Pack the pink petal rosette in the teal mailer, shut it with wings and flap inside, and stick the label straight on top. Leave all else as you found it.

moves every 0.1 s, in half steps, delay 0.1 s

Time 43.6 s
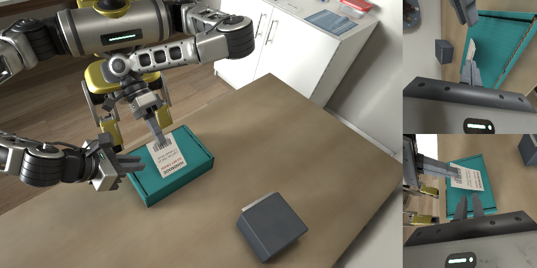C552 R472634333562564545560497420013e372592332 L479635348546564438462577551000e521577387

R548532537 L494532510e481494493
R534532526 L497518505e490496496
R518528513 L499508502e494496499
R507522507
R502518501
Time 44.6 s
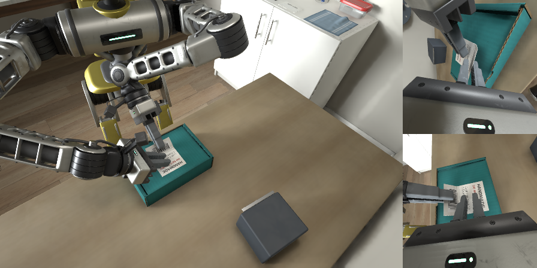C552 R483643341563563545560497420013e378596331 L478642350545566440461575553009e519576386

L489490521521500515500
L499490528524500518500
R497518501 L515484537526500519500
R497518501500500504527 L533474546523500519500
R493518503 L548462551521500515500
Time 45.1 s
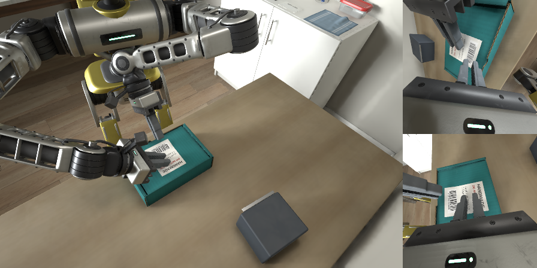C552 R483643341564563545560497420013e378596331 L478637359533583455451556567009e532575394

R491518506500500504540 L559454553518500513500
R490518508498500503532 L564450552514500511500
R493518507 L566452548512500507500
L561458542510500504500
R496510500 L551464536
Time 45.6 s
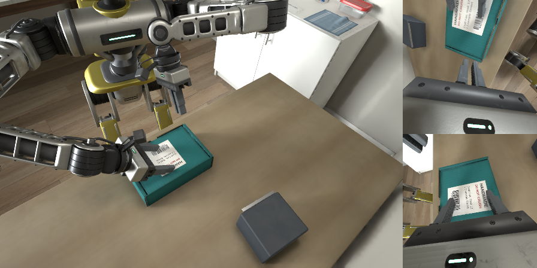C552 R481643343564563544559497420072e377596331 L495625373524591467446540574009e551573416

R492492497 L540474527
R483466489501500503504 L525484516500498500540
R467432473 L512492507500498500540
R456422465 L502498501501500498531
R458432469
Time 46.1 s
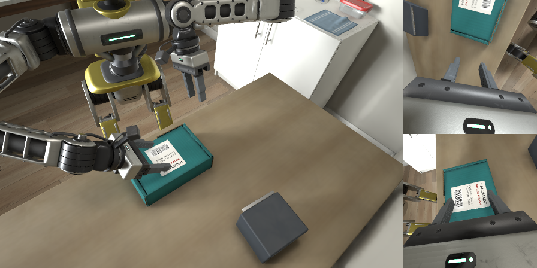C552 R476633339563564544559498420076e371591333 L502619378523592468445539574060e555573424

R470454479 L500502500500500500500
R487478490
L500500500
hold
hold
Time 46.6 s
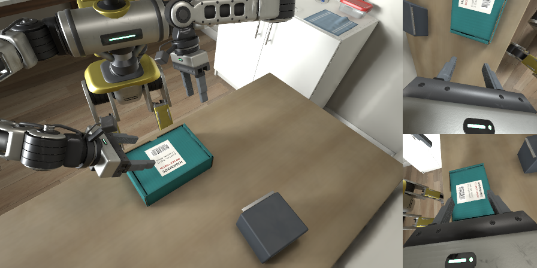C552 R471625335562564544560498420076e368589334 L502619378524592468445539574060e555573424

hold
hold
hold
hold
hold
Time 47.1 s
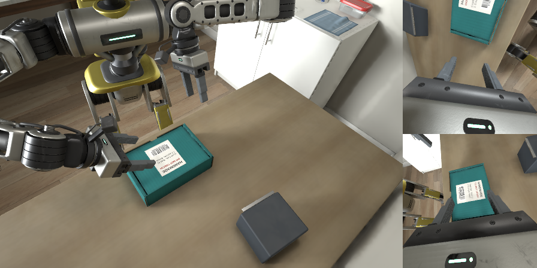C552 R471625335563564544559498420076e368589334 L502619378524592468445539574060e555573424

hold
hold
hold
hold
hold
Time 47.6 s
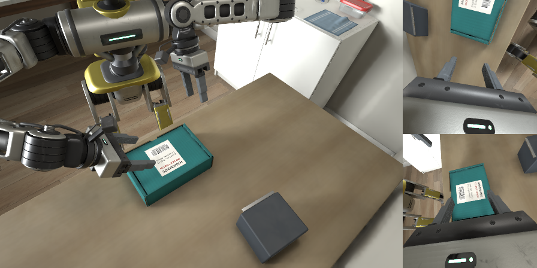C552 R471625335563564544559498420076e368589334 L502619378524592468445539574060e555573424

done
